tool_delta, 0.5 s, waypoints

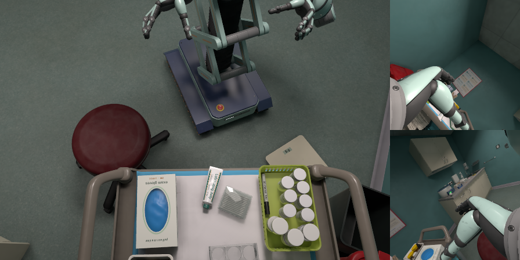R -74 644 550, -5 41 -91, -100 -7 2, 96, tips 15 -12 123, 21 106 124, 4 106 125, -13 107 122. L 275 689 641, -83 -5 -55, -55 20 81, 96, tips 15 12 123, 21 -106 124, 4 -106 125, -13 -107 122. Camera 1776, 0 93 38, 100 0 0

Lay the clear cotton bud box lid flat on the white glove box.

R499500499500500500475i495500500m502437453r502434449 L500500500500500500500
